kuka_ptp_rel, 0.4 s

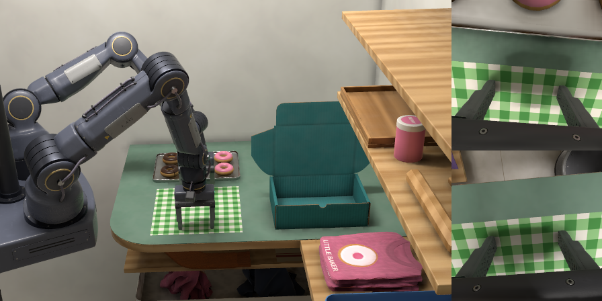R joints -2 55 0 106 -47 27 -20, 442 -155 13, 0 0 -100, -91 42 0, 81. L joints -7 70 12 78 -45 47 -67, 531 35 13, 0 0 -100, 91 -42 0, 81. Torso joints 577. Base. Camera -147 -1585 1000, 39 81 -44, 90 -44 -2

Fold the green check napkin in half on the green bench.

R: PTP_REL {A1 0.02, A2 0.00, A3 -0.01, A4 -0.05, A5 0.14, A6 0.02, A7 0.17}
R: GRIP(76.6)
L: PTP_REL {A1 0.04, A2 0.01, A3 0.03, A4 -0.05, A5 0.04, A6 0.06, A7 -0.05}
L: GRIP(76.5)
